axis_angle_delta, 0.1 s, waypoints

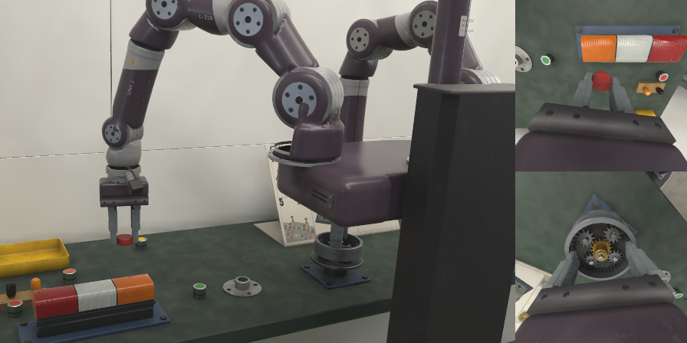R 330 -100 99, 0 0 -100, -72 69 0, 85. L 341 439 172, -1 -1 -100, 19 98 -1, 33. Base. Camera -812 741 638, 86 -45 -26, -45 -89 6

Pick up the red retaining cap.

right position: -0.1 0.0 -0.1; rotation: 0.14 -0.22 -0.96 0.5; gripper: 9.4
left position: 0.0 0.0 0.0; rotation: 0.14 0.19 -0.97 0.8; gripper: 2.2
base: 0.0 0.0 0.0
